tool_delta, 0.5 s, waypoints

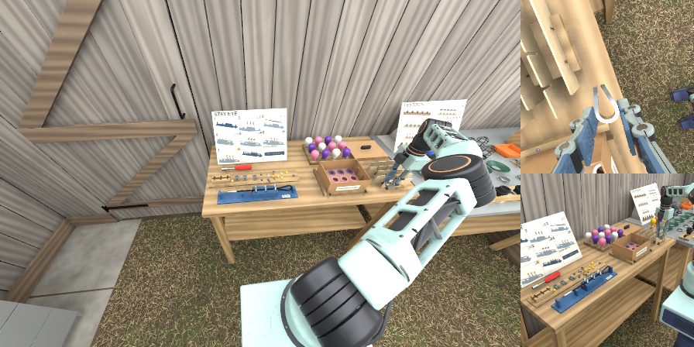R 609 615 531, 1 100 1, 2 1 -100, 29. Base. Camera 725, 0 73 69, 100 0 0

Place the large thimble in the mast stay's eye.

R461475456508494527471 B500500500
